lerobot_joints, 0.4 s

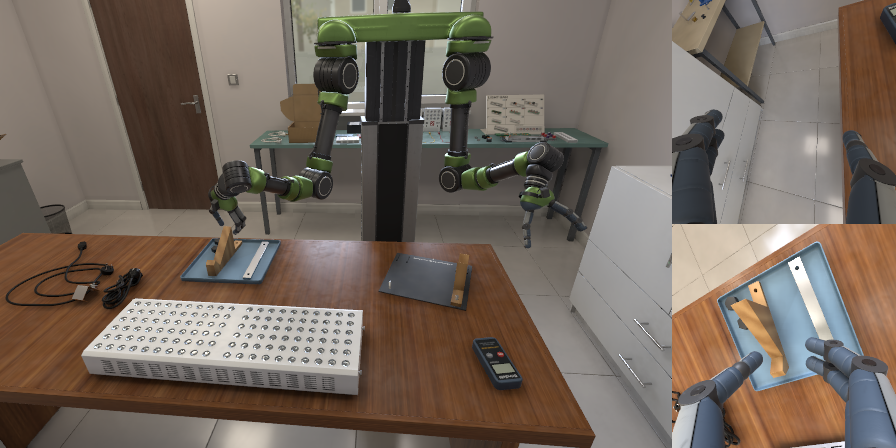R joints 38 16 101 -55 -105 -130, 352 -587 169, -30 -8 -95, 38 90 -19, 46, tips 0 -32 145, 12 31 146, -12 31 146. L joints 34 -3 126 37 -106 48, 491 400 183, 64 28 -72, -3 -92 -38, 126, tips 0 75 145, 12 -74 147, -12 -74 147. Torso joints 606. Base. Camera 1424 -205 704, -89 -2 -45, -1 100 -3
{"right_j1.pos": 38.1, "right_j2.pos": 16.0, "right_j3.pos": 100.7, "right_j4.pos": -55.3, "right_j5.pos": -104.7, "right_j6.pos": -130.1, "right_grip.pos": 37, "right_thumb_x.pos": 0.0, "right_thumb_y.pos": -32.2, "right_thumb_z.pos": 145.1, "right_index_x.pos": 11.5, "right_index_y.pos": 31.5, "right_index_z.pos": 146.5, "right_middle_x.pos": -11.5, "right_middle_y.pos": 31.3, "right_middle_z.pos": 146.4, "left_j1.pos": 34.3, "left_j2.pos": -3.5, "left_j3.pos": 125.6, "left_j4.pos": 37.2, "left_j5.pos": -106.0, "left_j6.pos": 48.5, "left_grip.pos": 100, "left_thumb_x.pos": 0.0, "left_thumb_y.pos": 75.2, "left_thumb_z.pos": 145.4, "left_index_x.pos": 11.5, "left_index_y.pos": -74.1, "left_index_z.pos": 146.5, "left_middle_x.pos": -11.5, "left_middle_y.pos": -74.1, "left_middle_z.pos": 146.5, "t1.pos": 606.0, "forward.pos": 0.0, "left.pos": 0.0, "turn_left.pos": 0.0}

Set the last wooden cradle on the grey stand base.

{"right_j1.pos": 47.0, "right_j2.pos": 10.1, "right_j3.pos": 105.6, "right_j4.pos": -47.9, "right_j5.pos": -88.3, "right_j6.pos": -142.4, "right_grip.pos": 37, "right_thumb_x.pos": 0.0, "right_thumb_y.pos": -32.2, "right_thumb_z.pos": 145.0, "right_index_x.pos": 11.5, "right_index_y.pos": 31.6, "right_index_z.pos": 146.4, "right_middle_x.pos": -11.5, "right_middle_y.pos": 31.0, "right_middle_z.pos": 146.3, "left_j1.pos": 34.2, "left_j2.pos": -3.4, "left_j3.pos": 125.5, "left_j4.pos": 37.2, "left_j5.pos": -105.9, "left_j6.pos": 48.5, "left_grip.pos": 100, "left_thumb_x.pos": 0.0, "left_thumb_y.pos": 75.2, "left_thumb_z.pos": 145.4, "left_index_x.pos": 11.5, "left_index_y.pos": -74.1, "left_index_z.pos": 146.5, "left_middle_x.pos": -11.5, "left_middle_y.pos": -74.1, "left_middle_z.pos": 146.5, "t1.pos": 606.1, "forward.pos": 0.1, "left.pos": 0.2, "turn_left.pos": 0.0}
